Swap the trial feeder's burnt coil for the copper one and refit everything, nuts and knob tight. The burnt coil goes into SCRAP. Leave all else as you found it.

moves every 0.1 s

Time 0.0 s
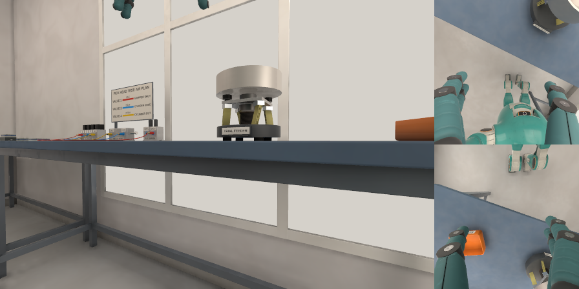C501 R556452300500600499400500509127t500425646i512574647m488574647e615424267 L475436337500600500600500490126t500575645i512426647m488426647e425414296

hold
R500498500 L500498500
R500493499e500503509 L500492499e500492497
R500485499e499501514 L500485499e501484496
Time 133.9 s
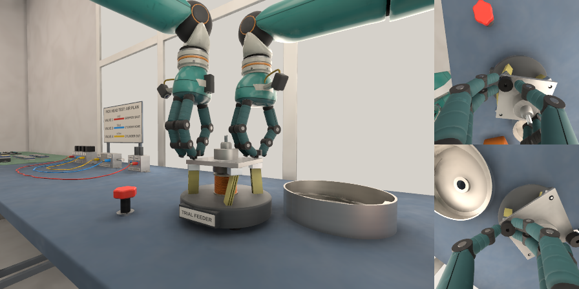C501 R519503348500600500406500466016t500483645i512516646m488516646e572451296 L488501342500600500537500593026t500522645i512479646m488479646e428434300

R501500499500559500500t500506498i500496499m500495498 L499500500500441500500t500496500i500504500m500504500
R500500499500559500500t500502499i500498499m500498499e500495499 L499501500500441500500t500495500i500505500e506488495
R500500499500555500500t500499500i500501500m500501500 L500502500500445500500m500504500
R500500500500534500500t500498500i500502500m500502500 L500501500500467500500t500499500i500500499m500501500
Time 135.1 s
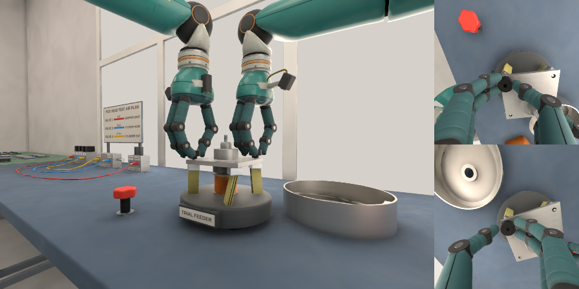C501 R519502348501600500432500427026t500478645i512521646m488521647e572451296 L489502342500600500575500566016t500517645i512484646m488483646e428435300

R499501501500441500500t500499500e499502501 L500500499500559500500
R499500501500441500500i500501500 L500500499500559500500t500491496i500507498m500507498
R499500500500442500500t500504500i500497500m500496500 L500500499501558500500t500494498i500504499m500504499
R499502500500442500500i500496500m500495500 L499500499501558500500t500498500i500501500m500501500
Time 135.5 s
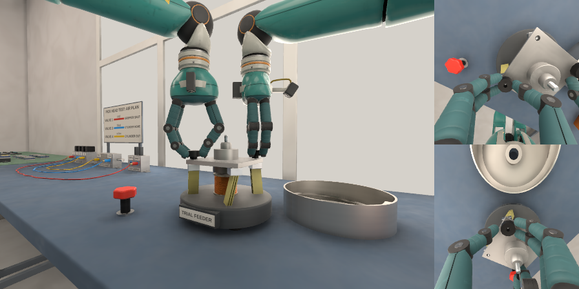C501 R519503349500600500511500401024t500479645i512520646m488520647e572453297 L489502341500600500599500485016t500517645i512484646m488483646e426440302

R499502500500446500500m500495500e501503500 L499500499500554500500t500501500i500499500m500499500e497507502
R500501500501467500500t500504500i500496500m500499500 L499500499500533500500t500502500i500498500m500497500
R501500500501494500500t500502499i500499499m500498499 L500500500500506500500t500503500i500496500m500496500
R501501500500524500500t500507497i500495498m500494498 L500499500500476500500i500497500
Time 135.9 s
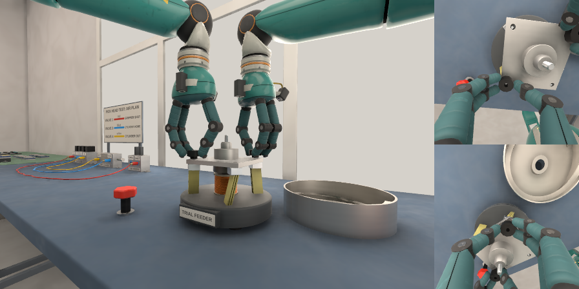C501 R519503349500600501543501410019t500482645i512517646m488517647e572454297 L489501341500600500589500454022t500520646i512482646m488481646e425441303

R501501501499547500500t500510496i500493497m500491497 L501499501499453500500m500499500e504491497
R501500500500556500500t500507498i500496499m500493498e500497499 L500499501499443500500t500501500
R501500500500558500500t500507498i500495499m500493498 L500499501500442500500i500499500m500499500
R501500500500559500500e499493499 L500499501500442500500t500501500
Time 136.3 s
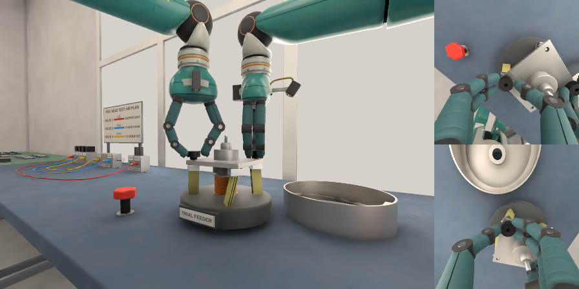C501 R519503349501600500463500407016t500484645i512516646m488517646e572454297 L489501342500600500594500534024t500521646i512480646m488480646e427438301

R501500500500559500500 L500501501500442500500i500499500
R501500500500559500500 L500500501500441500500
R501500499500559500500 L500499501500441500500i500499500e505489496
R500501499500558500500t500507497i500494498m500492497 L499500501500442500500
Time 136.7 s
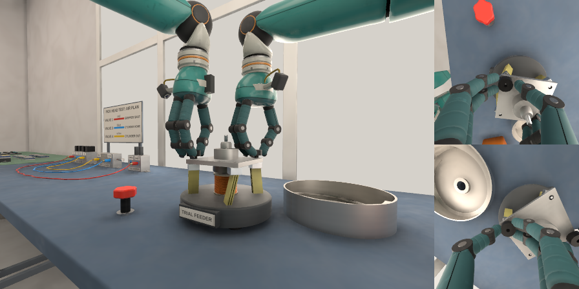C501 R520503348501600499405500468016t500484645i512516646m488517646e572452296 L488501342500600500535500594026t500522646i512479646m488479646e428434300

R500500500500558500500t500505498i500496499m500495498e499494499 L499500500500442500500t500495500i500504500m500504500
R500500500500558500500t500502500i500499500m500498500 L499502499499442500500
R500500500500555500500t500499500i500501500m500501500 L499502500500446500500t500495500m500504500
R500500500500533500500t500498500i500503500m500503500 L499502500500467500500t500499500i500504500m500505500
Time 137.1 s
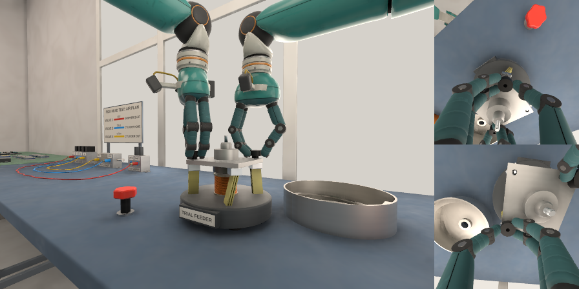C501 R520503348500600499411501545018t500482645i512517646m488517647e572450296 L488502342500600500458500591019t500518646i512483646m488482647e429430298

R500500500500506500500t500497500i500504500m500504500e500496499 L500501500500494500500t500495498i500502499m500503499
R500499501500476500500m500503500 L500500500500524500500t500490496i500505498m500506498e499502501
R500498501500454500500 L500500501500547500500t500486494i500508497m500508497
R500498501500443500500t500499500 L501500500500557500500t500489496i500506498m500506498
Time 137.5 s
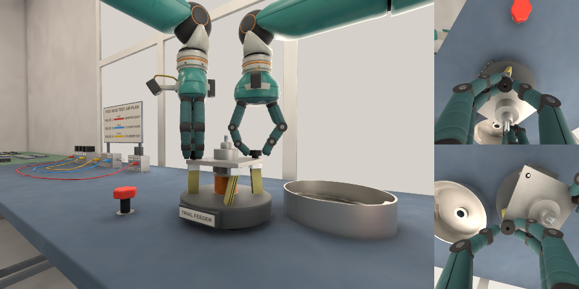C501 R520503348500600499400500504024t500480645i512520646m488521647e572450296 L488502342500600500500500600015t500516645i512484646m488483646e429431299

R500501500500441500500t500498500 L501500500500558500500t500491497
R500500501500441500500e500502500 L501500499500558500500
R500500501500442500500 L501500499500559500500
R499500500500442500500m500501500 L500500499501559500500e497507503
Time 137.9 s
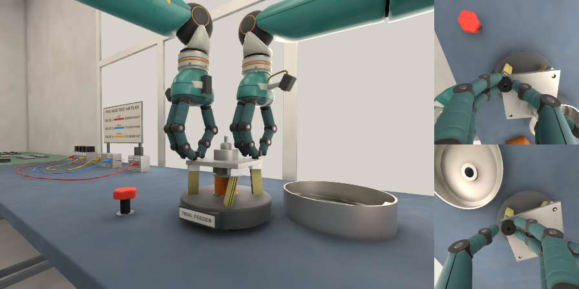C501 R520503349500600500432500427026t500478645i512521646m488521646e572452296 L489502342500600499576500565016t500516645i512484646m488483646e427437301

R499501500500442500500 L500500499501558500500t500490496i500506498m500507498
R499499500500441500500 L500500498500558500500t500488496i500507498
R499500500500441500500t500504500i500496500m500496500e499502501 L499500498500558500500t500491497i500506499m500506498
R499501500501442500500t500505500m500495500 L499500499500558500500t500497499i500502499m500502499
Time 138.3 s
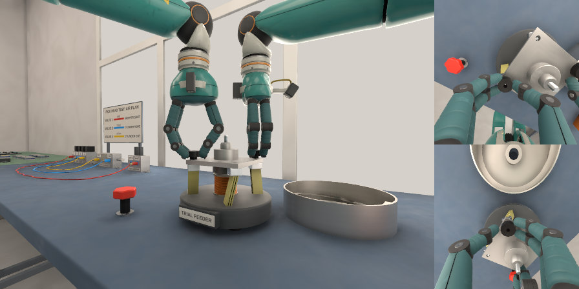C501 R519503349500600500512500401024t500479645i512519646m488520647e572453297 L489502341500600500599500485016t500517646i512484646m488484646e426440302

R499502500501446500500i500496500 L499500499500555500500t500501500i500499500m500499500e498504501
R499502500500466500500t500501500i500499500m500499500 L499501499500535500500t500502500i500497500m500497500
R500501500500487499500t500503499i500498499m500498499 Lt500503500i500496500m500496500
Rt500507497i500494498m500494498 L500500500500502500500m500496500
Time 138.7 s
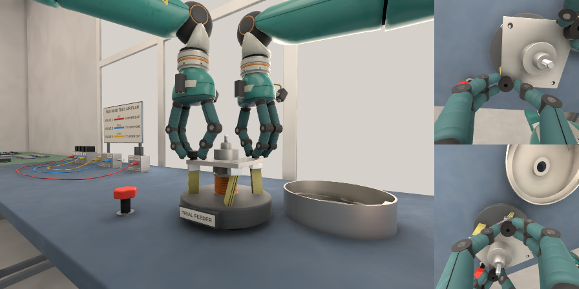C501 R519503349501600501551500414018t500482645i512517646m488517646e572455297 L489502341500600500584500446022t500520646i512481646m488481646e425441303

R500501500500500500500t500510496i500492497m500492497 Lt500502500m500498500
R500501500500504500500t500507497i500495498m500495498 L501500500500496500500
R501500501500524500500 L501498501500476500500t500502499
R501500501500546500500e500497499 L501497501500454500500i500499500
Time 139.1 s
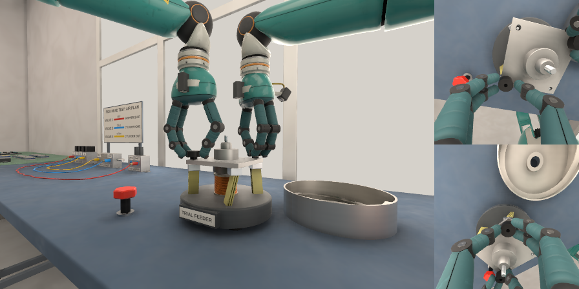C501 R519503349501600500529500404017t500483644i512516646m488517646e572455297 L489501341500600500595500468025t500522645i512480646m488480646e426441302

R501500500500557501500 L501497501500443500500m500499500
R501500500500559500500i500496499e500496499 L501499501500441500500
R501500500500559500500 L500499501500441500500
R501500500500560500500e501495499 L499500501500441500500e504490497
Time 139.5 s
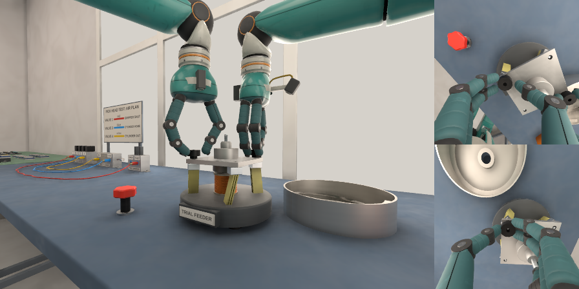C501 R519503349501600500446500416017t500484644i512516646m488517646e572453297 L489501342500600500586500551026t500522645i512479646m488479646e427437301

R501500500500560500500 L499500501499441500500
R501500500500559500500 L500500501500441500500e505488495
R500500500500559500500i500495499m500494499e501495498 L499501501500441500500
R500500499500560500500t500504499i500496499m500496499 L499500500500440500500t500497500i500503500m500504500
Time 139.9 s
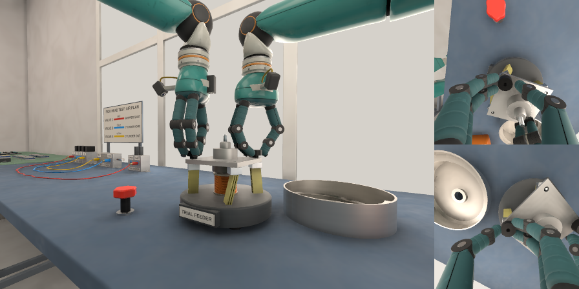C501 R520503348500600499401500488017t500484644i512516646m488517646e572451296 L488501342500600500516500599026t500522645i512479646m488479646e429433299

R500500499500560500500t500501500i500499500m500499500 L499501500500440500500i500504500
R500500500500555500500t500499500i500501500m500501500e501495498 L499502500500446500500t500496500m500504500
R500499500500533500500t500498500i500503500m500503500 L500501500500467500500t500497500i500504500m500504500
R500499501500506500500 L500501500500494499500t500496500i500499500m500504500
